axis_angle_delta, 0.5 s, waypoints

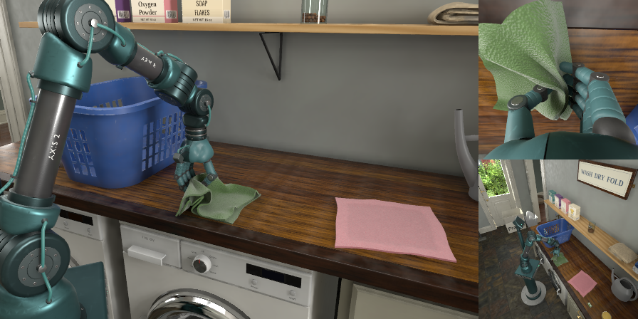R 428 238 965, -1 1 -100, -73 68 2, 13, tips 0 -16 141, 35 10 144, 12 15 146, -12 16 146, -35 13 145. Camera 184 -734 1418, 34 87 -35, 93 -36 0

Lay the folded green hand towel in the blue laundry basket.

position: 1.7 -1.3 7.1; rotation: -0.38 -0.92 -0.05 0.7; gripper: 0.0; thumb: 0.0 1.6 -0.6; index: 0.0 -0.6 -0.1; middle: 0.0 -1.2 -0.4; ring: 0.0 -1.1 -0.3; little: 0.0 -0.8 -0.3
